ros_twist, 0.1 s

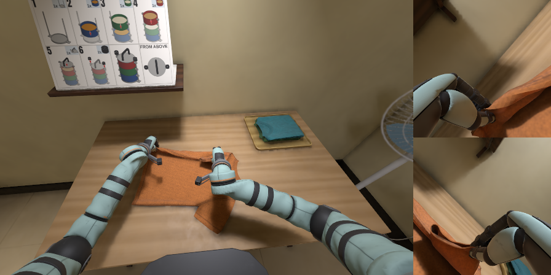R 499 -84 865, 45 -5 -89, 89 -10 45, 0, tips 14 33 105, 18 41 105, 4 40 106. L 613 186 822, 36 -4 -93, -93 10 -36, 0, tips 13 -30 105, 19 -41 105, 4 -42 106. Base. Head -5 42. Camera 124 -7 1403, 67 -7 -74, -9 -100 1

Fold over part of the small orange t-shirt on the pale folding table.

right_twist: {linear: {x: -0.033, y: 0.003, z: -0.038}, angular: {x: 0.00, y: 0.00, z: 0.00}}
right_gripper: {position: 0.000}
right_thumb: {thumb_x: 0.000, thumb_y: 0.000, thumb_z: 0.000}
right_index: {index_x: 0.000, index_y: 0.000, index_z: 0.000}
right_middle: {middle_x: 0.000, middle_y: 0.000, middle_z: 0.000}
left_twist: {linear: {x: -0.022, y: 0.004, z: -0.001}, angular: {x: -0.02, y: -0.25, z: -0.01}}
left_gripper: {position: 0.000}
left_thumb: {thumb_x: 0.000, thumb_y: 0.000, thumb_z: 0.000}
left_index: {index_x: 0.000, index_y: 0.000, index_z: 0.000}
left_middle: {middle_x: 0.000, middle_y: 0.000, middle_z: 0.000}
cmd_vel: {linear: {x: 0.000, y: 0.000}, angular: {z: 0.00}}
head: {pan: 0.00, tilt: 0.00}
